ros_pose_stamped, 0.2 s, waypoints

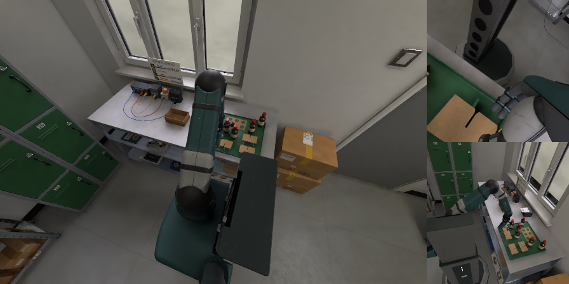R 99 -455 805, -10 -46 -88, 9 88 -46, 38, tips 15 19 125, 21 73 126, 4 71 125. Base. Head -72 54. Camera -37 104 1606, 18 -55 -81, -95 -32 0
pose: {position: {x: 0.0990, y: -0.4555, z: 0.8046}, orientation: {x: -0.057, y: -0.969, z: 0.237, w: 0.037}}
gripper: {position: 0.0385}
thumb: {thumb_x: 0.0152, thumb_y: 0.0186, thumb_z: 0.1247}
index: {index_x: 0.0213, index_y: 0.0732, index_z: 0.1259}
middle: {middle_x: 0.0041, middle_y: 0.0710, middle_z: 0.1255}
base: {forward: 0.0000, left: 0.0000, turn_left: 0.000}
head: {pan: -1.249, tilt: 0.949}

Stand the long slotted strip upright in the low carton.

pose: {position: {x: 0.0985, y: -0.4580, z: 0.7981}, orientation: {x: -0.052, y: -0.970, z: 0.233, w: 0.038}}
gripper: {position: 0.0284}
thumb: {thumb_x: 0.0152, thumb_y: 0.0251, thumb_z: 0.1241}
index: {index_x: 0.0213, index_y: 0.0679, index_z: 0.1254}
middle: {middle_x: 0.0041, middle_y: 0.0690, middle_z: 0.1249}
base: {forward: 0.0001, left: 0.0000, turn_left: 0.000}
head: {pan: -1.245, tilt: 0.950}
